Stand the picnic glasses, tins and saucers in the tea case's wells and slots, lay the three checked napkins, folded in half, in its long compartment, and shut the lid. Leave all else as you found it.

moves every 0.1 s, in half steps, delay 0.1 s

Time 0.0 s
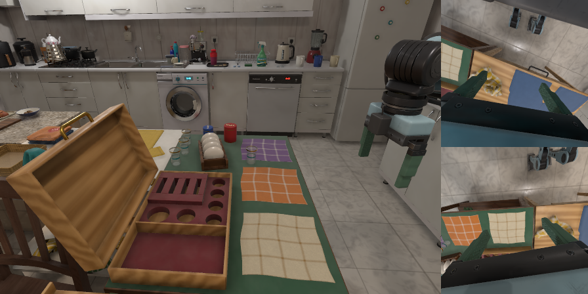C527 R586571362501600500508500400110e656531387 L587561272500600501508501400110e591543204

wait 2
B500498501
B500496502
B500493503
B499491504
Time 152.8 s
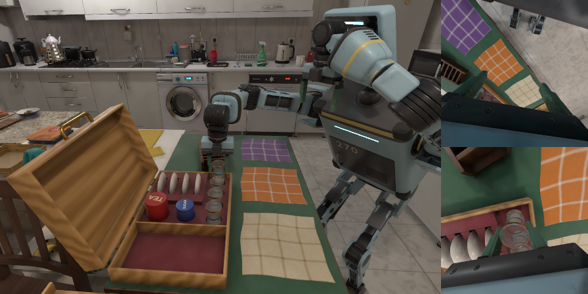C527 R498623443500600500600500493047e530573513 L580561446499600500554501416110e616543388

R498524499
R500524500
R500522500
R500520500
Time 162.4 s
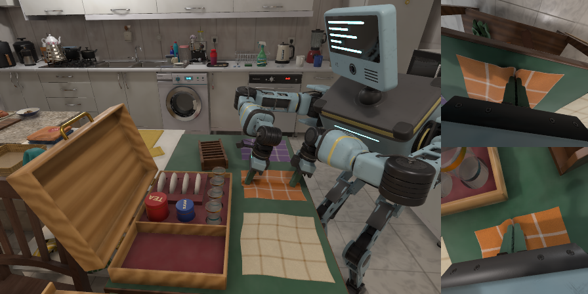C527 R527643452469595502507500600002e528579525 L568642446469595502492500400002e610584372

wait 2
R498504499 L500502500
R498498499 L500498500
R498490499 L500488500
R498480499 L500480500
R500474500 L500474500
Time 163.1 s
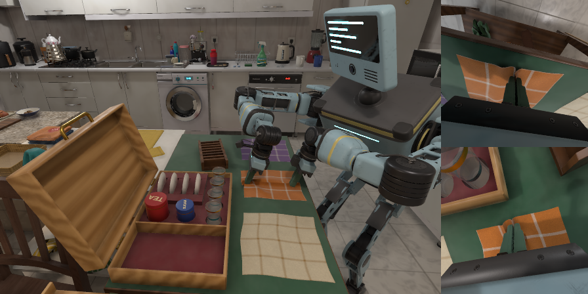C527 R527643452469595502507500600002e528578526 L568641446469595502492500400002e610584372

R500472500 L500470500
R500472500e502480501 L500472500
R500474500 L500476500
R500484500 L500484500
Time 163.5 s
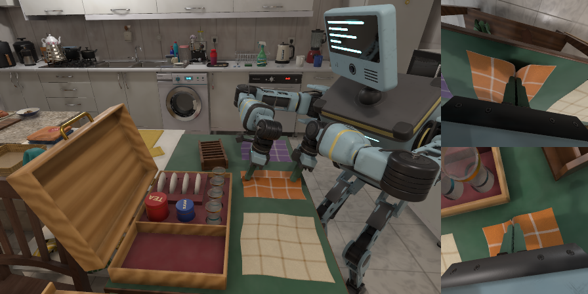C527 R527637452469595502507500600002e529575526 L568635446469595502492500400002e611580372

R500492500 L500492500
L498496499
hold
hold
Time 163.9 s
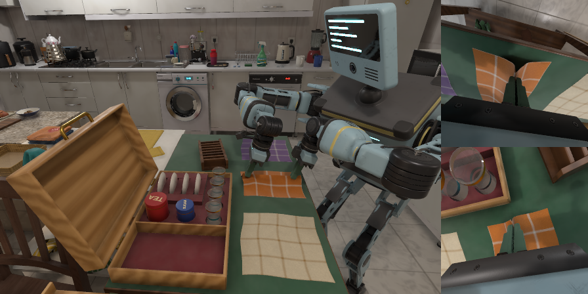C527 R527634452469595502507500600002e529574526 L568632446469595502492500400002e611579372

R500494500 L500494500
R500486500 L500486500
R500472500 L501472498
R500460500 L501460498
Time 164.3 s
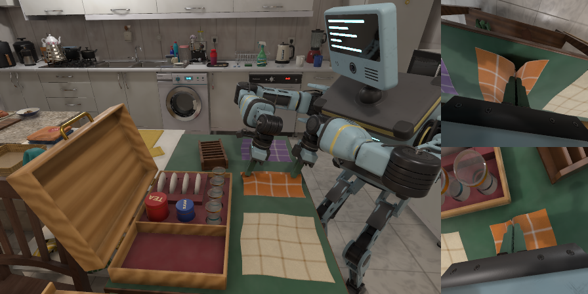C527 R527632452469595502507500600002e529573526 L568630446469595502492500400002e611578372

R502448501 L500448500
R500442500 L500444500
R499442502e508468501 L500442500
R500440500e509468499 L498440499
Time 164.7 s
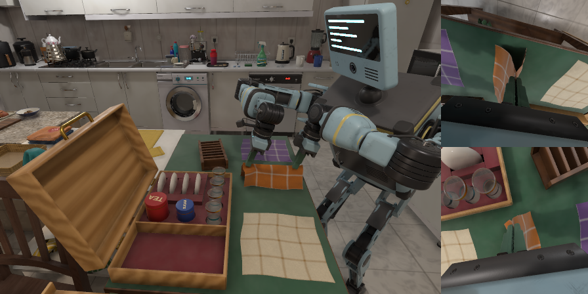C527 R527622452469595502507500600002e530569527 L568621446469595503492500400002e612573372

R502440501e509470499 L498440499
R502440501 L498440499
R502442501 L500442500
R500442500 L500442500e507462509
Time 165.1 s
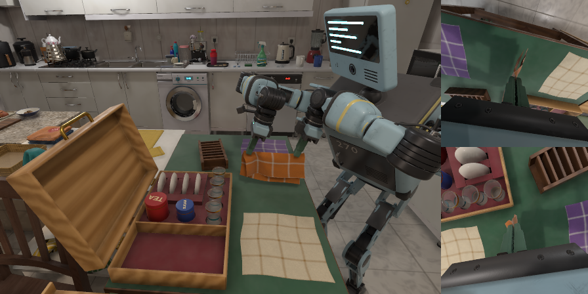C527 R527609452469595502507500600002e532562527 L568607446469595503492500400002e613566373

R500448500 L500448500
R500454500 L500456500
R500468500 L498470499
R500480500 L498482499
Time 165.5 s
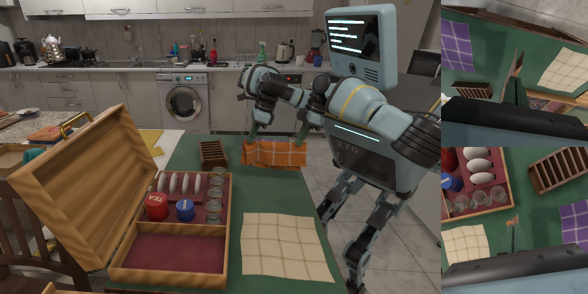C527 R527598452469595502507500600002e534557526 L568596446469595503492500400002e614560375

L500492500
hold
hold
hold
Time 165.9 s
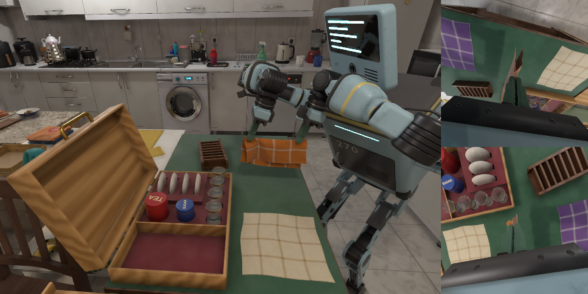C527 R527595452469595502507500600002e534556526 L568593446469595503492500400002e615558375

hold
hold
hold
hold
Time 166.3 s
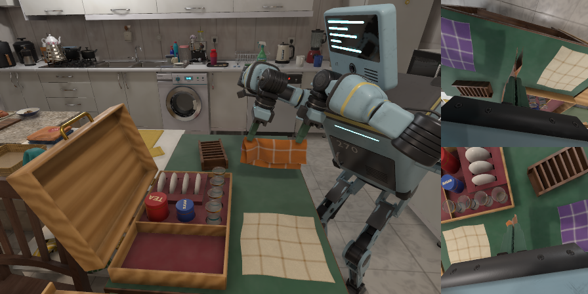C527 R527595452469595502507500600002e534556526 L568594446469595503492500400002e615558375

hold
hold
hold
hold
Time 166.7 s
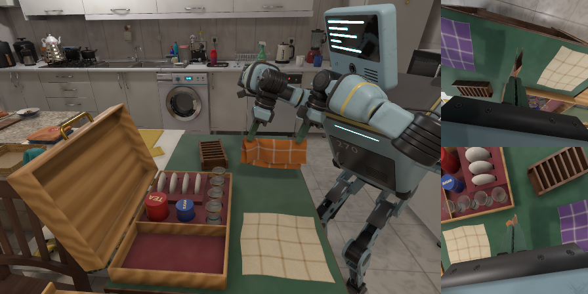C527 R527595452469595502507500600002e534556526 L568594446469595503492500400002e615558375

hold
B504502500
B511506500
R497500497501500498500 B521512500
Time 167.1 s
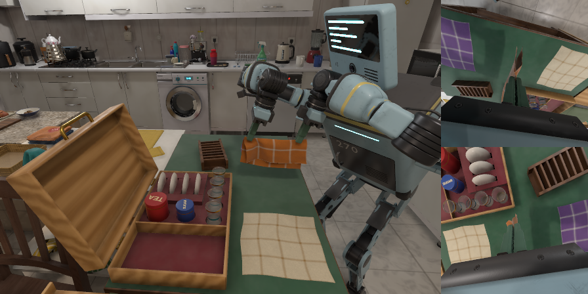C527 R526595451468595502507500600002e534556525 L568593445469595502492500400002e614558375

B531518500
B539523499
B546526499
L498500499 B552529499
